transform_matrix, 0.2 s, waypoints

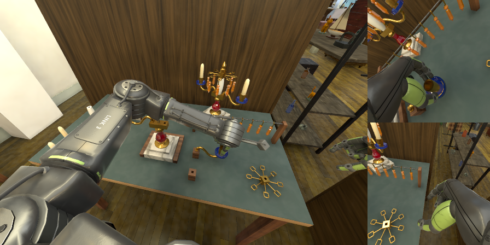R 519 -303 201, 0 50 -87, 100 0 0, 34, tips 15 13 124, 16 80 126, 6 43 74, -10 40 66, -21 39 59. L 506 30 86, -1 6 -100, -100 -9 0, 34, tips 15 -22 124, 23 -71 125, 6 -71 125, -10 -40 66, -22 -39 59. Base. Head 24 42. Camera 99 32 572, 68 30 -67, 41 -91 0
right matrix: 0.004 1.000 0.002 0.519 0.866 -0.005 0.500 -0.303 0.500 0.000 -0.866 0.201; gripper: 0.034; thumb: 0.015 0.013 0.124; index: 0.016 0.080 0.126; middle: 0.006 0.043 0.074; ring: -0.010 0.040 0.066; little: -0.021 0.039 0.059
left matrix: 0.089 -0.996 -0.010 0.506 -0.994 -0.089 0.063 0.030 -0.064 0.005 -0.998 0.086; gripper: 0.034; thumb: 0.015 -0.022 0.124; index: 0.023 -0.071 0.125; middle: 0.006 -0.071 0.125; ring: -0.010 -0.040 0.066; little: -0.022 -0.039 0.059
base: 0.000 0.000 0.000
head: 0.418 0.731

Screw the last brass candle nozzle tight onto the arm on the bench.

right matrix: 0.004 1.000 0.002 0.519 0.866 -0.005 0.500 -0.303 0.500 -0.001 -0.866 0.201; ring: -0.010 0.041 0.066
left matrix: 0.523 -0.852 -0.019 0.506 -0.850 -0.523 0.068 0.029 -0.068 -0.020 -0.997 0.086; gripper: 0.032; thumb: 0.015 -0.023 0.124; middle: 0.006 -0.070 0.125; little: -0.021 -0.039 0.059
